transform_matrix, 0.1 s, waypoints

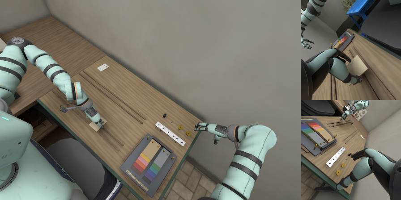R 553 -382 1026, 0 0 -100, 0 100 0, 81, tips 13 -10 103, 18 89 104, 3 90 105. L 303 64 924, 1 -1 -100, -1 100 -1, 34, tips 12 -7 105, 12 -70 105, 6 -36 55. Base. Camera 220 -240 1599, 47 24 -85, 61 -79 11
right matrix: -1.000 0.001 0.003 0.553 0.001 1.000 -0.001 -0.382 -0.003 -0.001 -1.000 1.026; gripper: 0.081; thumb: 0.013 -0.010 0.103; index: 0.018 0.089 0.104; middle: 0.003 0.090 0.105
left matrix: -1.000 -0.014 0.007 0.303 -0.014 1.000 -0.011 0.064 -0.007 -0.011 -1.000 0.924; gripper: 0.034; thumb: 0.012 -0.007 0.105; index: 0.012 -0.070 0.105; middle: 0.006 -0.036 0.055
base: 0.000 0.000 0.000

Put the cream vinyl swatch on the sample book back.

right matrix: -1.000 0.004 0.003 0.554 0.004 1.000 -0.011 -0.383 -0.003 -0.011 -1.000 1.025
left matrix: -1.000 -0.012 -0.001 0.331 -0.012 1.000 -0.017 -0.026 0.001 -0.017 -1.000 0.941; gripper: 0.019; thumb: 0.013 -0.023 0.104; index: 0.014 -0.054 0.103; middle: 0.006 -0.037 0.053
